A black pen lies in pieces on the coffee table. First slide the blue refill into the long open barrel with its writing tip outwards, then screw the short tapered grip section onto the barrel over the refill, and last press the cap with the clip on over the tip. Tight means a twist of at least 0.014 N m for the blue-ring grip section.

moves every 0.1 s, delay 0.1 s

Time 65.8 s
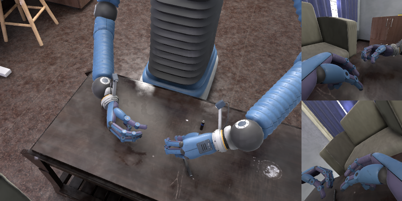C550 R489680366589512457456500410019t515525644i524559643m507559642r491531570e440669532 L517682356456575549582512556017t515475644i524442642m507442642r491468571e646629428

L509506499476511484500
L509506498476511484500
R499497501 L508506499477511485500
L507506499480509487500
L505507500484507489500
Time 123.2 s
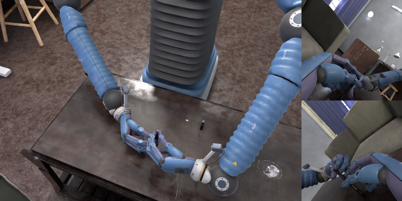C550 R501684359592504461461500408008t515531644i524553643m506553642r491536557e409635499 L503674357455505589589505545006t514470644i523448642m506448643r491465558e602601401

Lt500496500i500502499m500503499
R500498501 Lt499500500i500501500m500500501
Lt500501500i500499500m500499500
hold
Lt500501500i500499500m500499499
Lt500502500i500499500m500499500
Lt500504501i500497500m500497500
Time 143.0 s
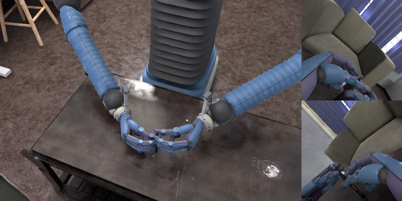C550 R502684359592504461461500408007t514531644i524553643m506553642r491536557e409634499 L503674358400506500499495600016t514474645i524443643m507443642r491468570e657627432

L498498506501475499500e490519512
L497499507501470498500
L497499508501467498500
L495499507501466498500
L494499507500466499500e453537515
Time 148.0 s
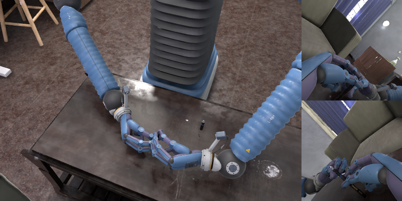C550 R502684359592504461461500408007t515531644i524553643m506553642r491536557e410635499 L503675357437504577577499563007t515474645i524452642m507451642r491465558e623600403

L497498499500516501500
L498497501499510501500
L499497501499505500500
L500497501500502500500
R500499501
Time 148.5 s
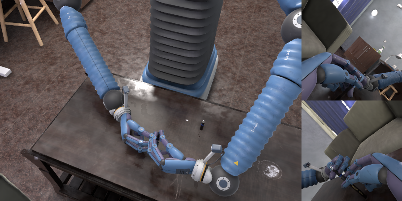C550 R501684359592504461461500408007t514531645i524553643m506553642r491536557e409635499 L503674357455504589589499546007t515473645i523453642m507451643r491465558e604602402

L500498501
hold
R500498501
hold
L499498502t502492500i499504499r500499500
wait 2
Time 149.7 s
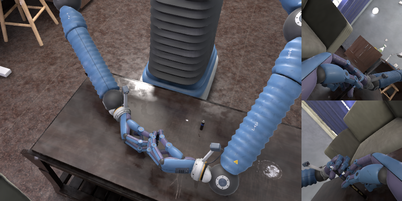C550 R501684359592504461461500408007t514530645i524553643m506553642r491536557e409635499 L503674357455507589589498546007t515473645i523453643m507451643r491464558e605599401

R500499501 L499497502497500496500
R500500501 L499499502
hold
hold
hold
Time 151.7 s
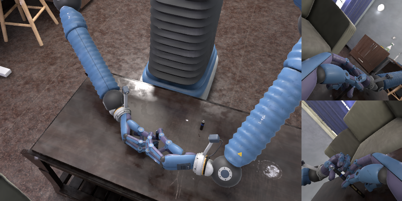C550 R502684359592504461461500408008t515530644i524553642m506553642r491536557e409635499 L502674358447514584584495554018t515476645i524443643m507443643r491468569e612595399

L505498505499471501500t500498500
L505499506499467501500
L505497506499465502500e560533532
L504498506500470502500e546537533
L503498505500477501500e530536530
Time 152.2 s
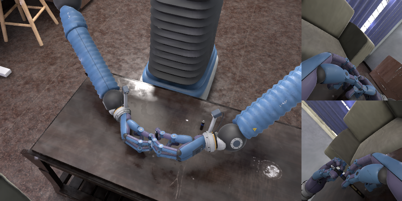C550 R501684359592504461461500408008t515531644i524553642m506553642r491536557e409634499 L503674358411513544544498590016t515474644i524443642m507443642r491468570e643600409

L501499505500482501500e520537529
R499498501 L500498505500484501500e515542532
L500499505500484501500e511548537
R500498501 L500499504499485501500e506550540
L500498503499487501500e501546538
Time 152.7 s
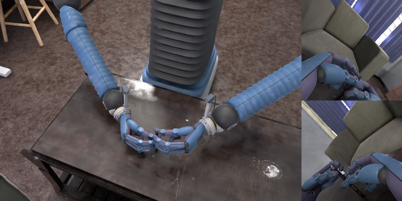C550 R501684359592504461461500408008t515531644i524553642m506553642r491536557e409635499 L503674358402512514514498599016t515474644i524443642m507443642r491468570e656620426

L500498503499488501500
L500498503499487501500e496530526
L500498504499487500500e496516514
L498497505499482501500
L498497506499473501500
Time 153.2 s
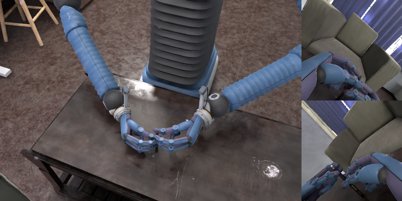C550 R502684359592504461461500408008t515531644i524553643m506553642r491536557e409635499 L503674358401511492491499600016t515474644i524443642m507443642r491468570e657637441

L497500509499467501500
L496500509499466500500
L495500508499466501500e456538520
L495499507498465501500e447538521
L494499507498468501500e445535520
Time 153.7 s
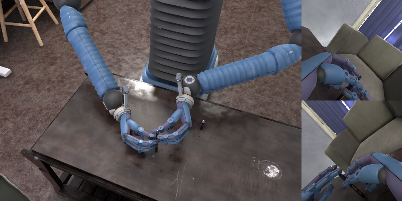C550 R501684359592504461461500408008t515531644i524553643m506553642r491536557e410634499 L503675359421509439439500579016t515474644i524443642m507443642r491468570e645649448

L494498506498473501500
L495497504498479500500
L497497503498486500500
L498498502498492500500
hold
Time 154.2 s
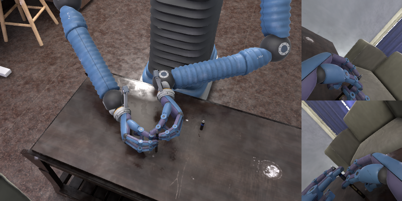C550 R501684359592504461461500408008t515531644i524553643m506553642r491536557e410635499 L503675360449508414414502551016t515474644i524443642m507443642r491468570e623662455

hold
L500498500500500501500
hold
Lt500498499i500501500m500502500
L501498501501500501500t500495499i500504500m500505500
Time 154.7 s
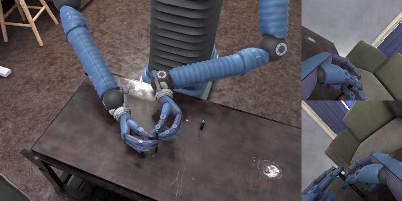C550 R501684359592504461461500408008t515531644i524553643m506553642r491536557e410635499 L503675359451507413413501549016t515474644i524443642m507443642r491468570e621662456

L501498500502500501500i500504500
L501498500502500501500t500501500i500505500m500505500
Li500505500m499500500
Lt500495500i499501500m499501499
Lt500488499i499500499m499502498r500500497
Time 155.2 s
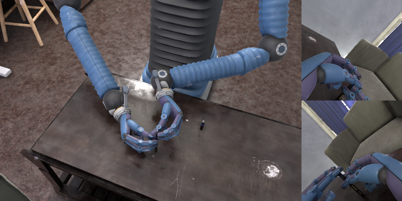C550 R501684359592504461461500408008t515531644i524553643m506553642r491536557e410635499 L503675359451508413413499549009t515472644i524448642m506447642r491468570e622663456

Lt501486499i499501498m500504498r500500496
Lt501490499i499503498m500505498
Li499505498m500506498r500499496
L500498500500502500500
L501498500500504500500r500499497
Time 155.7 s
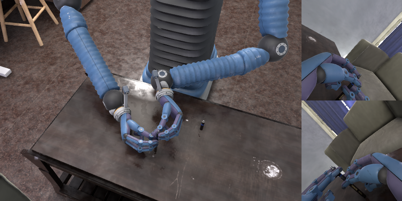C550 R501684359592504461461500408007t515531644i524553643m506553642r491536557e410635499 L503675359450508414413499550006t515467644i524446642m506447642r491468564e622663456

L502498499500509500500m500506497r500499497e517492493
R500499501 L503498499500514500500
L505498497499520500500r500499497
L505498497499524501500e543475483
L505498497500527501500r500499497
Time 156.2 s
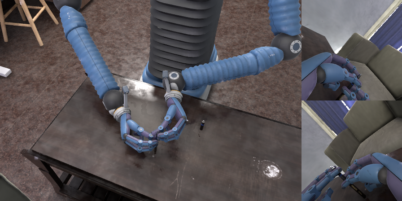C550 R501684359592504461461500408007t515531644i524553643m506553642r491536557e410635499 L503675359431508428427499569006t515467644i524446642m507447642r491466560e633658453

L504498496500528500500
L504498496500528500500
L504498495500529500500
L503497495500529500500
L502497495500528501500e514482490
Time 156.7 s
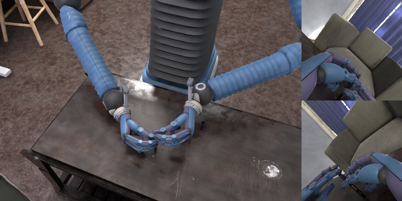C550 R501684359592504461461500408007t515531644i524553643m506553642r491536557e409635499 L503675359405507469469499595006t515467644i524446642m507447642r491465558e652643445

L502497495500524500500e506488491
L501498496500520499500e502486487
Rt499511500 L500499497500516499500e499477477
L499498497500515500500
L499498497500515500500
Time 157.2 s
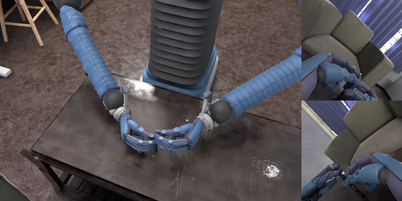C550 R501684359592504461461500408007t514531644i524553643m506553642r491536557e410634499 L503675359400507505505499600006t515467644i524446642m507447642r491465558e657634438

R500499501 L500498497500517500500e488453457
L500498497500518500500
L499498497500520500500e475460462
L498497496500524500500
L497498496500527500500
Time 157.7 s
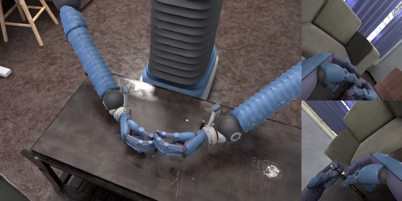C550 R502685359592504461461500408007t514531645i524553643m506553642r491536557e410634499 L504675358407505536536499593006t515467644i524446642m507447642r491465558e651611418

L497497495500528499500
L496498496500528499500
L495498496500528500500
L495498497500526500500
L495498498500523500500
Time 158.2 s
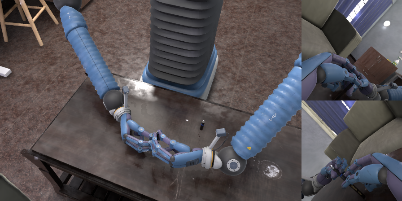C550 R501685359592504461461500408007t514531645i524553643m506553642r491536557e409635499 L504675358435505576576499565006t515467644i524446642m507446642r491465558e625598403

L496497499500517500500
R500499501 L497497500500511500500
L499497501500506500500
Lt502491500m499507497r500499500
Rt501511499 L500498501
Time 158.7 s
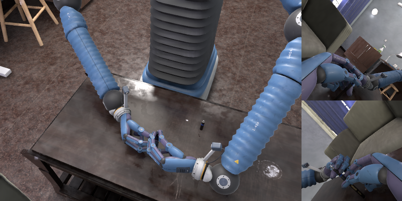C550 R502685359592504461461500408007t514531645i524553643m506553642r491536557e410635499 L504675358455505589589499546006t515467644i524446642m507446642r491465558e605600401

hold
hold
Lt501493499i500503499m500505497
Lt500498500i500501500m500502499
Lt500501500i500499500m500499500
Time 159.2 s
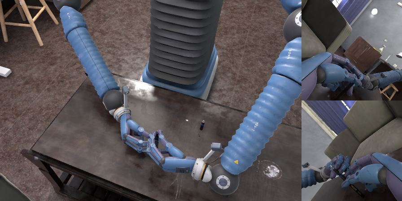C550 R501685359592504461461500408007t514531644i524553643m506553642r491536557e409635499 L503675358455505589589499546006t515468644i524446642m506446642r491464558e605601401

hold
Li500499500m500499500
Lt500501500i500499500m500499500
Lt500503501i500497500m500497500
hold
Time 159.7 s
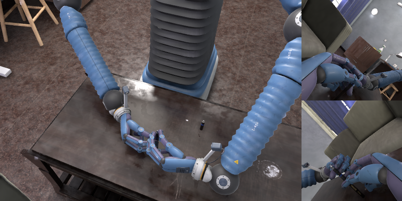C550 R501685359592504461461500408007t514531644i524553643m506553642r491536557e409635499 L504675358455505589589499546010t515470644i524445642m506444643r491464558e605601401

Lt500503500i500499500m500499500r500501501
Li500501500r500502506
Lr500502506
L501498501499497500500r500502507
L501498502499493500500r500502506
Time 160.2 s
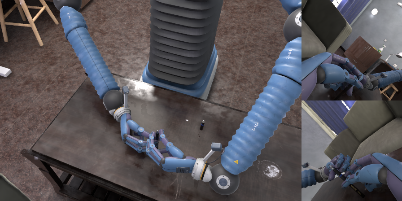C550 R501685359592504461461500408007t514531644i524553643m506553642r491536557e409635499 L503675358454505589589499546015t515473644i524443642m506443643r491467563e605601401

L503498502500487500500r500502506
L503498504500481500500
L505498504500473500500r500500502
L504498506500468500500e564508517
L504499507501466499500
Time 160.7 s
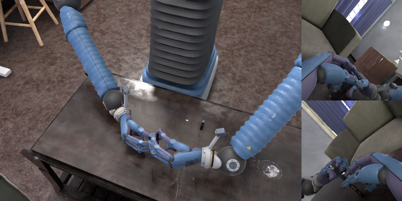C550 R502685359592504461461500408007t514531644i524553643m506553642r491536557e410635499 L504675358428506569569500572015t515473644i524444642m506443643r491469570e625599403

L503498507501466499500e555530533
L503498507500471499500e542535534
L502498506500476500500e529536533
R499499501 L501499506500478500500e520541534
L500499505500480500500e514544536
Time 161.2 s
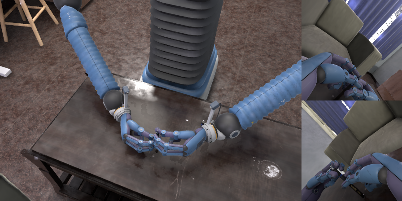C550 R502685359592504461461500408007t514531644i524553643m506553642r491536557e410634499 L503675358403506524524499597015t515473644i524444642m506443643r491469571e652612418

L500499505500481500500e508546538
R500498501 L500498505500482500500
L500498505500482500500
L498497506500478501500
L498498506500472500500e486527518
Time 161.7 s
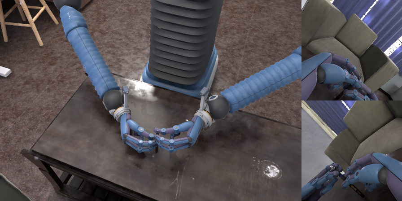C550 R501685359592504461461500408007t514531644i524553643m506553642r491536557e409634499 L504674358401507491491498600015t515473644i524444642m506443643r491469571e657632436

L497499507500468499500e477531518
L496500508500466499500e467535518
L495499507500466500500e457538518
L494499507500466500500e449539519
L494498506499468499500e446535518
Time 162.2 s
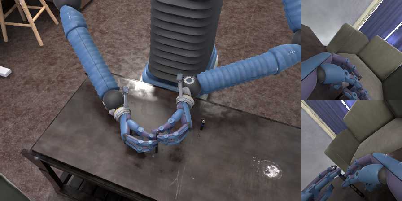C550 R501685359592504461461500408007t514531644i524553643m506553642r491536557e410634499 L504675359421508439439498579015t515474644i524444642m506443643r491469571e646647445

L494498505499472499500e448528516
L495497503499479500500e458520511
L497498502499486500500e470512507
R501499501t502510499i498492497 L498498502499492500500
hold
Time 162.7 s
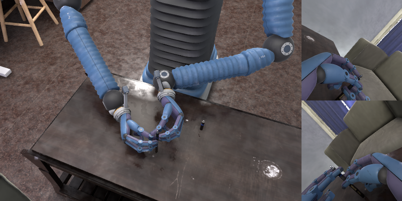C550 R501685359592504461461500408007t514531644i524553643m506553642r491536557e410635499 L503675359449509414414499551015t515474644i524444642m506443643r491469571e625659452

hold
hold
hold
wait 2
L501498499
hold
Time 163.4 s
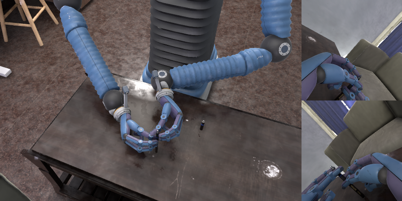C550 R501685359592504461461500408007t515531644i524552643m506553642r491536557e410635499 L503675359451508414413499550015t515473644i524444642m506443643r491469571e623660453

hold
hold
L500498501500500501500t500498500i500502500m500503499
L501498502499500501500t500495499i500505500m500506499
L501498502499500501500t500495500
Lt500501500i500505500m500505500
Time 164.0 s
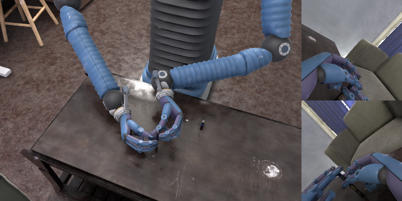C550 R502685359592504461461500408007t515531644i524552643m506553642r491536557e410635499 L503675359450508413413499550011t515472644i524446642m506446642r491469571e623660453

Lt500498500i499501499m500501499
Lt501492500i499502499m500501499r500500498
Lt501486499i499502498m500502498r500500496
Lt501488499m500503498
Lt501490500i499504499m500505498r500499496
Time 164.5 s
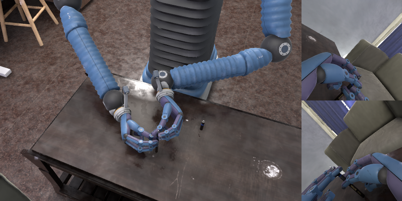C550 R502685359592504461461500408007t515531644i524552643m506553642r491536557e410635499 L503675359450507413413499550007t515469644i524448642m506447642r491469568e623660453

Rt501506500i499497498m500498499 Lt501492500i499506498r500499496
Rt499500500i500500501m500500501
Rt500499500i500501500m500501500 Lr500499497
L500499501r500499497
Rt500499500i500501499m500501499
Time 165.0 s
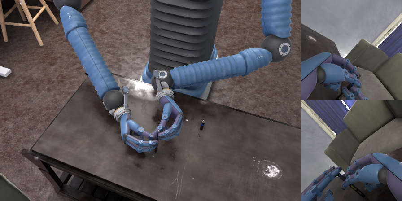C550 R501685359592504461461500408010t515529644i524554643m506554643r491536557e410635499 L503675359450507413413499550006t515468644i524447642m507447642r491467563e623660453

Rt500498500m500501500 Lr500499497
Rt500497500i500502500m500502500
hold
R501497500i500502500r500499503 Li499505498r500498499
R502495500t500499500r500497507
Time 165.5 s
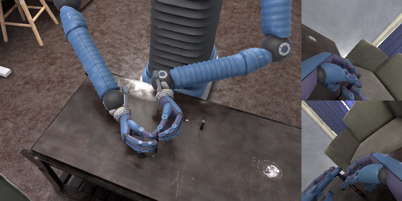C550 R501685359592504461461500408014t515527644i524556643m506556642r491536557e410635499 L503675359450507413413499550006t515468644i524447642m507447642r491466559e623660453

R502495500r500496508
R501497500r500497508
Rr500499506
hold
hold
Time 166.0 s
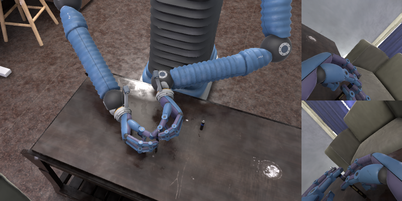C550 R502684359592504461461500408015t515526644i524557642m506556642r491531569e410635499 L503675359450507413413499550006t515468644i524447642m507447642r491464558e623660453

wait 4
Rt500504500i500496500m500496500r500500501
Rt500505500i500494500m500495500
Ri500494500m500495500
Rt500499500m500499500
Rt500505500i499498498m500498498r500500499
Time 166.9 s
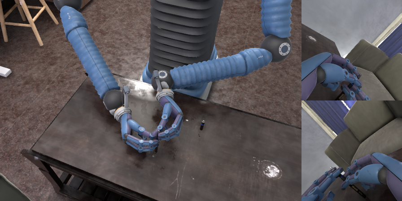C550 R502684359592504461461500408010t515528644i524552643m506553643r491532571e410635499 L503675359450507413413499550006t515468644i524447642m507447642r491464558e623660453

Rt501510500i499496498m500496498r500500496
Rt501514499i498495497m500495497
Rr500500496
Ri499494497m500494497r500501496
hold
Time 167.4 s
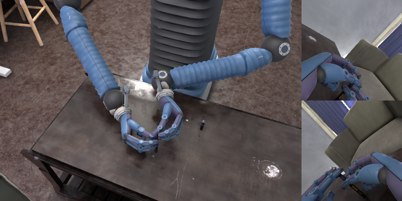C550 R502684359592504461461500408008t515530644i523552642m506553642r491532566e410635499 L503675359450507413413499550006t515468644i524447642m507447642r491464558e623660453

R501499501r500501497
Rr500501497
hold
R500499500r500501497
hold
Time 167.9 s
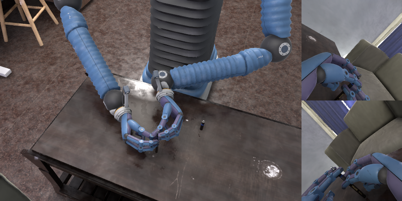C550 R502684359592504461461500408007t515530644i524552642m507553642r491534561e410635499 L503675359450507413413499550006t515468644i524447642m507447642r491464558e623660453

Rr500501498
hold
Ri498494498r500502499
L501499501500503500500
R500499501500499500500 L501499501500506500500
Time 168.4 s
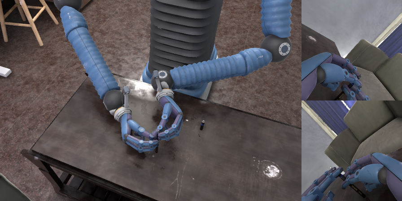C550 R502684359592504461461500408007t515530644i524552642m507553642r491536558e410635499 L503675359450507414413499550006t515468644i524447642m507447642r491464558e623660453

L503499499500511500500
R500499500501498500500 L503499498499516500500e529485489
R501498500500497500500 L505498498499521500500
R500498500500496500500 L505498497499525500500
R501499500500496500500 L505499497500527500500
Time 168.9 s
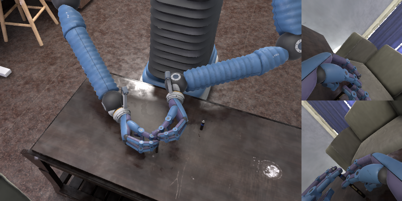C550 R502684359593504464464501407007t515531644i524553642m507553642r491536558e409632496 L503675359429506430430499571006t515468644i524447642m507447642r491464558e635654449

R500498500500496500500 L504498496499528500500e537468481
R500498500500496500500 L503498496499528500500
R500498499500496500500 L503498495499528500500
R500498500500496500500 L503498495499529500500
R499498500500496501500 L502497495499528500500i499504498m499506496e512479487
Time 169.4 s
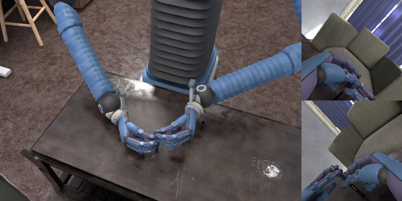C550 R502684359596503471471501404007t515531644i524553642m507553642r491536558e408626491 L504675359404505471471501596006t515468644i524447642m507447642r491464558e653640441

R499498500500496501500 L501498496500525499500e505476480
R499498500501496500500 L501498496500522499500e499468470
R500499500501497500500 L500499496500520499500
R499498500500497500500 L500498495499520499500e487457460
R499499500500497500500 L499498496499521499500e481457460
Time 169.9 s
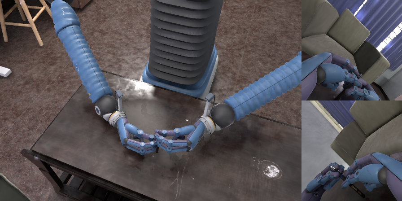C550 R502684359597504477477501403007t515531644i524553642m507553642r491536558e408620486 L504675359401505512512502599006t515468644i524447642m506447642r491464558e656625430

R500498500500497500500 L499498496499524500500e473458460
R500498500500497500500 L498498496500526500500e463460460
R500498500500496500500 L497498496500528499500
R500498500500496500500 L497498495499528499500
R500498500500496500500 L497498496499528499500
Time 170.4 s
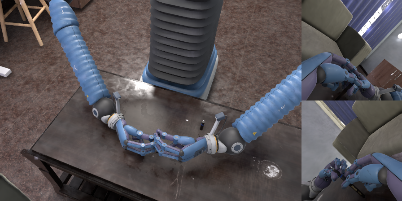C550 R502684359599504483483501401007t515531644i524553642m507553642r491536558e409616482 L504675358416505553553503584006t515468644i524447642m506447641r491464558e642604410

R500498500500496500500 L496498497499528499500t500492499i499504499m500505498
R499498500500496500500 L496498497499525499500
R499499500500497500500t502511500m499493497 L495498498499522500500
R500498501500498500500 L496498500499516500500
R500498501500498501500 L497498501500511500500
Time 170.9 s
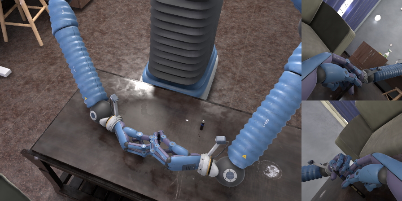C550 R502684358599504489489502401007t515530644i524553642m507553642r491536558e411613478 L504675358446507584584503554006t515468644i524447643m506447642r491464558e615599401

L499497501500506500500
hold
L499498502
hold
hold
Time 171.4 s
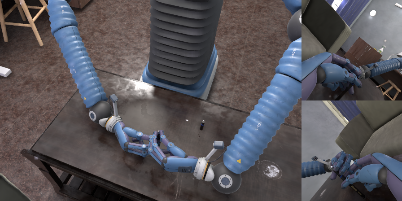C550 R502684358599505491491502400007t515530644i524552642m506553642r491536558e411612477 L504675358453508588588503547006t515468644i524447643m506447642r491464558e607600401

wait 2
Lt500497500i499502499m500503499
Lt500501500i500499500m500499500
hold
Li500499500m500499500
Lt500501500i500499500m500499500
Lt500502500i500498500m500498500
Lt500507501i500495500m500495500r500501501
Lt500508501i500496500r500502506
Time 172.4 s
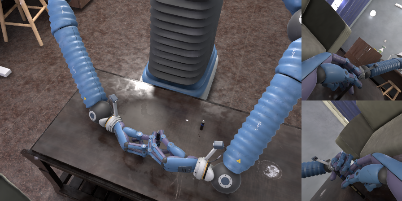C550 R502684358599504491491502400007t515530644i524552642m506552642r491536558e411612477 L504675358453507588588503547012t515470644i524444643m507444642r491464558e607600401

Rt500512499i499494498 Lt500505500m500498500r500502506
L500498501t500501500r500502507
L500498501500498500500r500502506
L500498501501496500500t500499500r500502505
L501498501501491499500r500501503
